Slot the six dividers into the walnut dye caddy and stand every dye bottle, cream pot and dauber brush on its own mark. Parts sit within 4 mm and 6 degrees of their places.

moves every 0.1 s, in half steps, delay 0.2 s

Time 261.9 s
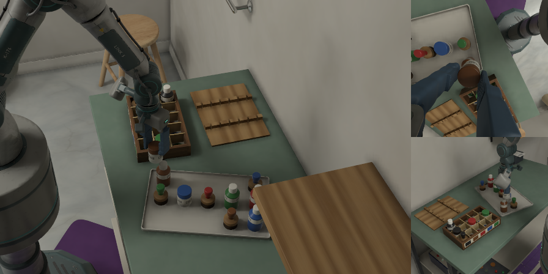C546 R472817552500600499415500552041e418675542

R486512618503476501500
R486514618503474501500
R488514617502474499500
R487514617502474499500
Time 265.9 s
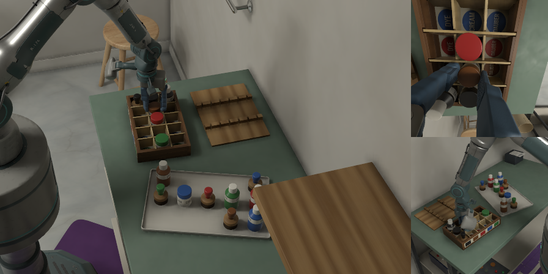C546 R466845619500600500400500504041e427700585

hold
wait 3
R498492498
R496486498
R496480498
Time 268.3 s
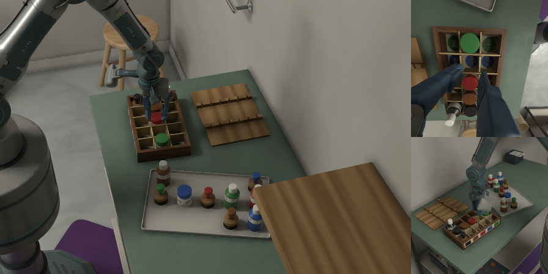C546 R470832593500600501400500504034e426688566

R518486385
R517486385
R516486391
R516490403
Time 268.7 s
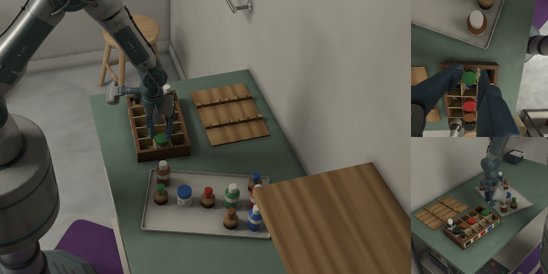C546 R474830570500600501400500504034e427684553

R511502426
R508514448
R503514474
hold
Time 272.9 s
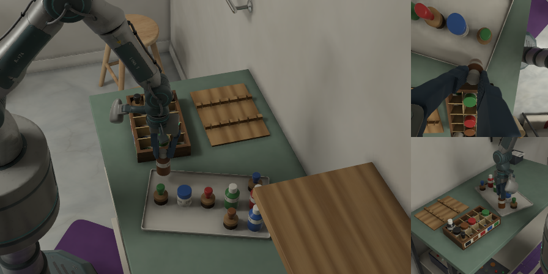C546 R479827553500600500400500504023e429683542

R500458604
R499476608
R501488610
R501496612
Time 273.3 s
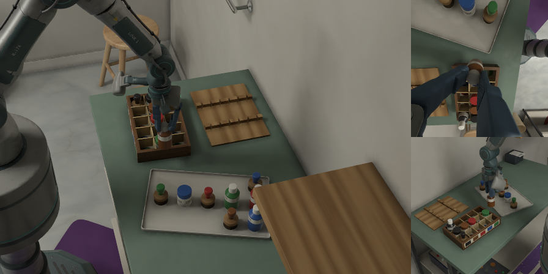C546 R479818572500600499400500504023e423680551

R501498612502500498500
R501498612
R501498612
R500498608
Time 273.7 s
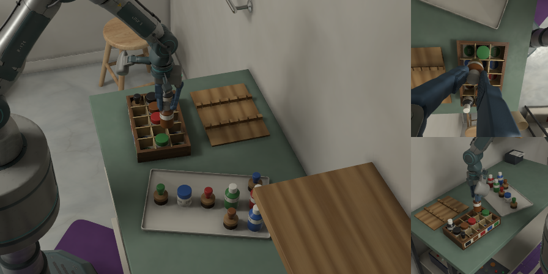C546 R480817595500600499400500504023e422683561

R500500600
R499506582
R501514562
R499528534
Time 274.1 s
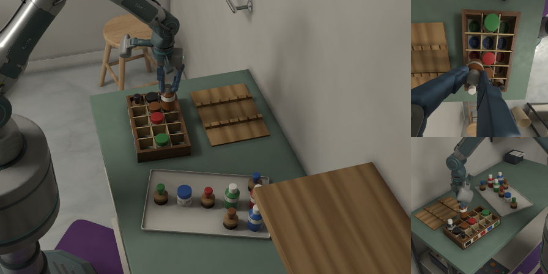C546 R480817616500600499400500504023e423688573

R501536514
R498526502
hold
R498496498
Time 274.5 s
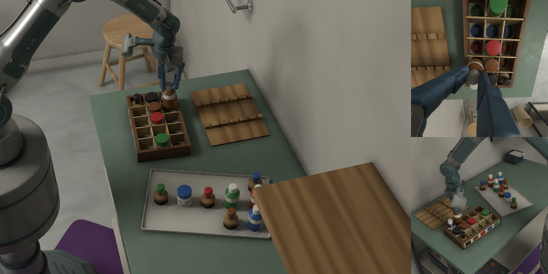C546 R480824623500600500400500504023e425694578

hold
hold
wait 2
R500498496
hold
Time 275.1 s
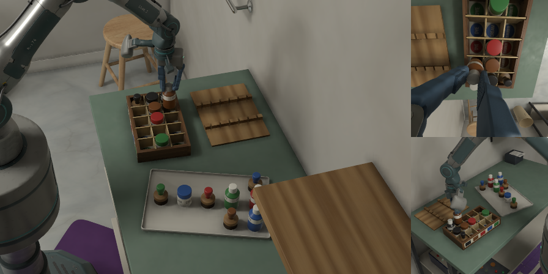C546 R480824623500600500400500504023e425695579

hold
R498496498
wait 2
R500502498
R500506498500500502500
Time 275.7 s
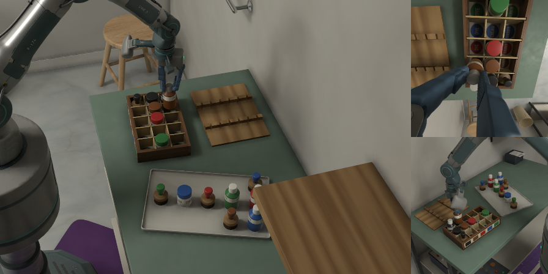C546 R480824622500600500400500504023e425695579

R500512498
R498516500
R498526500
R498534498
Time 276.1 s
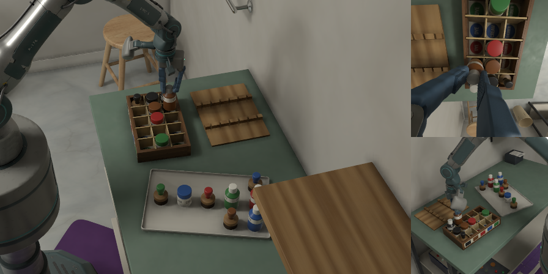C546 R481826622499600500400499504023e426696579

R498538498
R498534498
R498524500
R498516498
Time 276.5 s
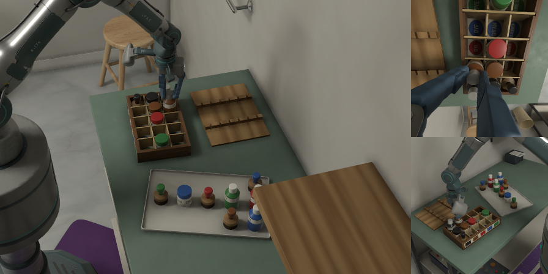C546 R480834622499600500400499504023e429700581

R498506498
hold
hold
R500500498500500500511
hold
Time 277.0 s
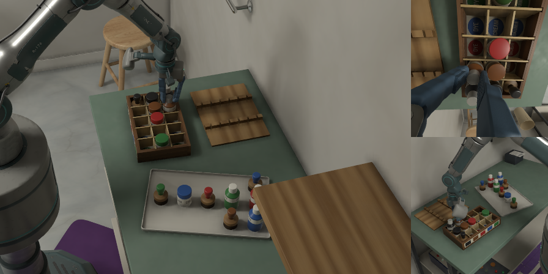C546 R480837622499600500400499504023e430702582

hold
hold
hold
hold
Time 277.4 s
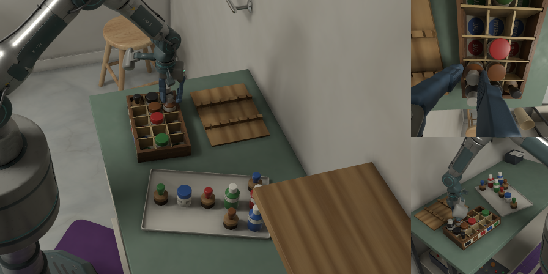C546 R481837622499600500400499504034e430702582

R496492500
R496484498
R496466498
R500450494
R509450482
R523460467
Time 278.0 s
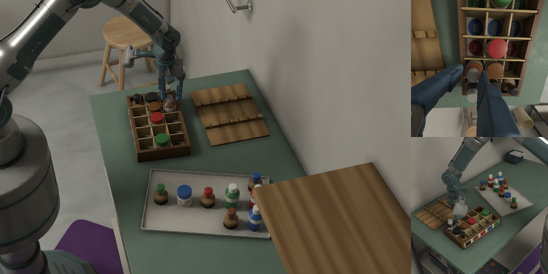C546 R480833622499600500400499504034e429700581

R538480444
R551490428
R560498413
R564498407
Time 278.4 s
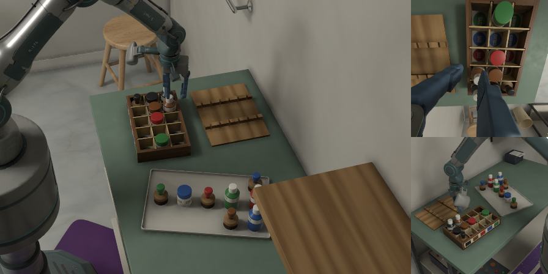C546 R486827615499600500400499504034e429696576

R564498405
R564498407
R564500407
R564500407
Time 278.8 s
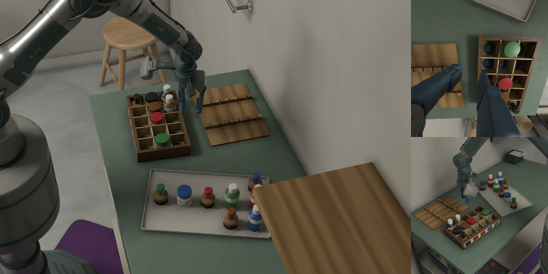C546 R499827597499600501400499504034e435697567

R564500407
R564498409
R564498409
R564498409
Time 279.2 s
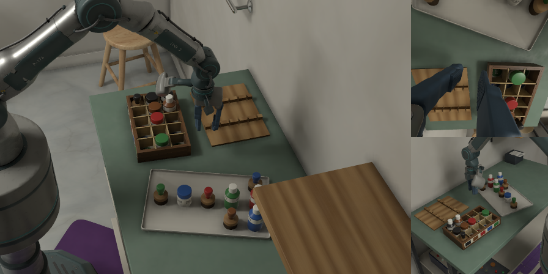C546 R512827578499600501400499504034e442700557

R564498409
R562500409
R562498409
R564498409
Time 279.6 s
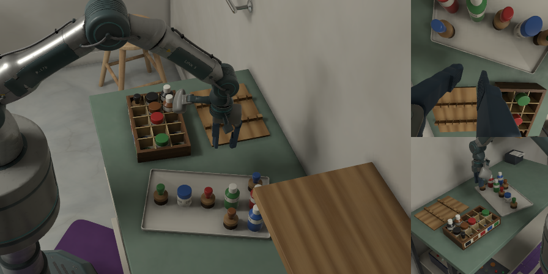C546 R525827560499600501400499504034e449706547

R563498409
R562500409
R560498413
R552500421
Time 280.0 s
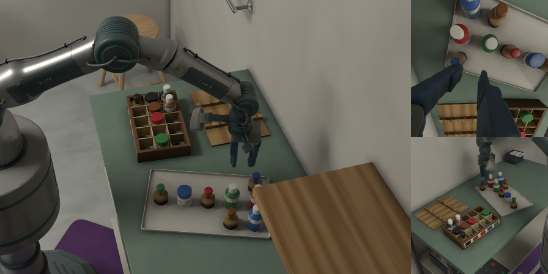C546 R539828541499600501400499504034e455715537

R539508440
R526516461
R513514481
hold
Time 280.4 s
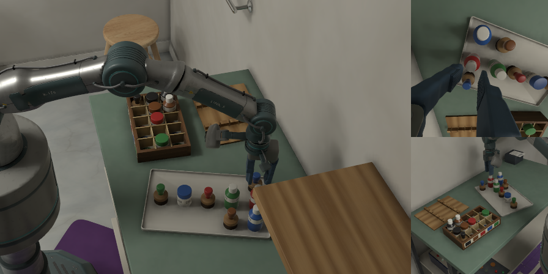C546 R549829527499600501400499504034e461727529

hold
hold
R496496500500500498500
R496498500
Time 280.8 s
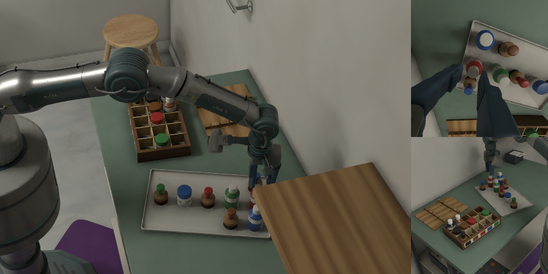C546 R550831525499600500400499504034e462731528

R496502500
R496508502498500498500
R496518502
R496524502
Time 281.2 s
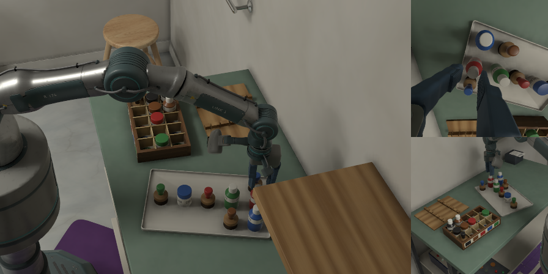C546 R550831525500600500400500504034e462730528

R496524500
R498518500
R500510500
R500504500
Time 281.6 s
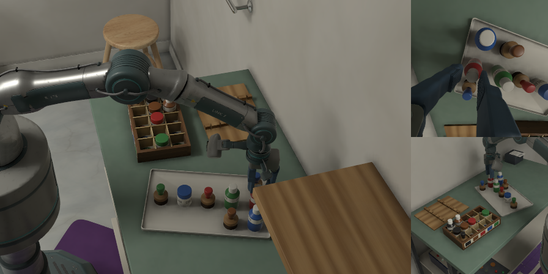C546 R550836526500600500400500504034e462732528

hold
hold
hold
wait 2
R494496502
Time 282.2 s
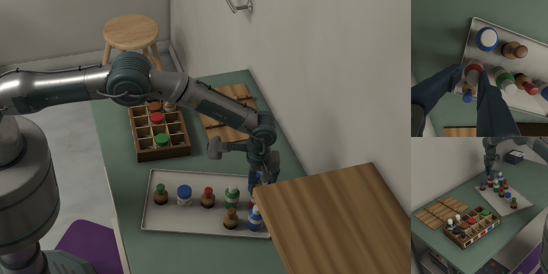C546 R551838525501600500400501504034e463734528

R494496504
hold
hold
hold
R496496500500500500486
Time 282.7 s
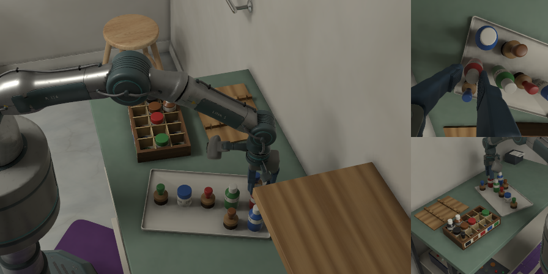C546 R550838526501600500400501504034e463734528

hold
hold
R498496500500500500495
hold
hold
